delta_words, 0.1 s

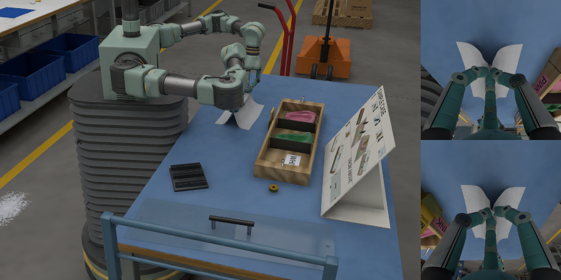R 108 757 1596, 7 98 18, -65 -10 75, 0, tips 0 -5 147, 10 7 147, -6 3 149. L 176 756 1790, -6 98 -19, 98 9 17, 0, tips 0 4 147, 9 -7 147, -6 -4 148. Base. Camera 831, 1 49 87, 100 -1 0

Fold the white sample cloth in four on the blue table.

R right 30 up 38 near 12 tipaway 0 open 14t500516491i480487487m525486482 L right 31 up 38 near 10 tipaway 0 open 13t500483490i480513487m521513484 B500500500
